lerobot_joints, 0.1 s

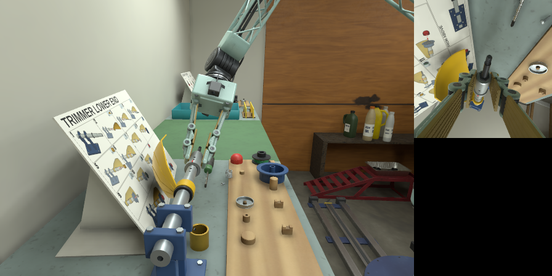R joints -2 52 95 76 51 25, 914 289 119, 16 76 -64, -97 -1 -25, 29. Torso joints 147. Base. Camera 833 904 347, 9 -96 -28, -100 -9 -1
{"j1.pos": -2.3, "j2.pos": 51.6, "j3.pos": 95.2, "j4.pos": 75.6, "j5.pos": 50.6, "j6.pos": 24.7, "grip.pos": 16, "t1.pos": 147.3, "forward.pos": 0.0, "left.pos": 0.0, "turn_left.pos": 0.0}

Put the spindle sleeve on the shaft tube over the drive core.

{"j1.pos": -3.1, "j2.pos": 51.6, "j3.pos": 95.2, "j4.pos": 76.3, "j5.pos": 50.3, "j6.pos": 24.8, "grip.pos": 10, "t1.pos": 147.3, "forward.pos": 0.0, "left.pos": 0.0, "turn_left.pos": 0.0}
